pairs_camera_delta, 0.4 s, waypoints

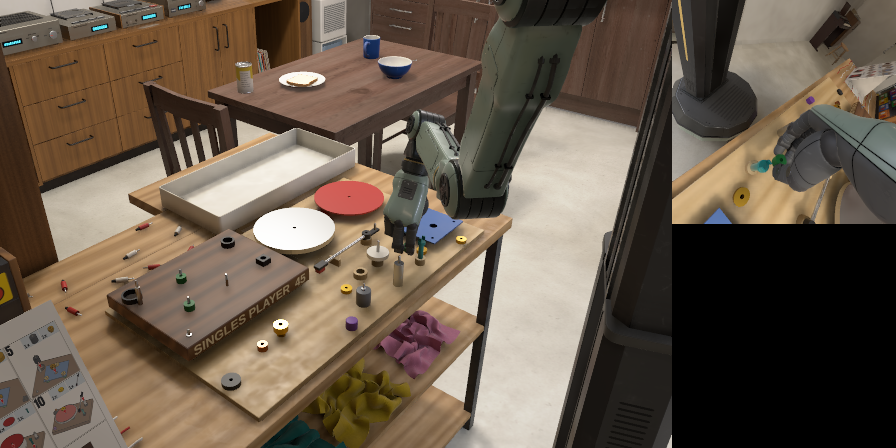R 164 43 1467, 0 73 69, -41 63 -66, 11, tips 19 40 148, 31 72 150, 8 69 149, -13 50 69. Base. Camera 869, 0 -86 -52

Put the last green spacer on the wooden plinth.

position x=-20 y=-28 z=-28 rotation rx=+9.8 ry=+11.9 rz=+1.9 grip=-10 thumb thumb_x=+3 thumb_y=+18 thumb_z=-6 index index_x=-2 index_y=-11 index_z=-4 middle middle_x=+0 middle_y=-7 middle_z=-3 ring ring_x=+0 ring_y=+2 ring_z=-1 | base forward=+0 left=+0 turn_left=+0.0
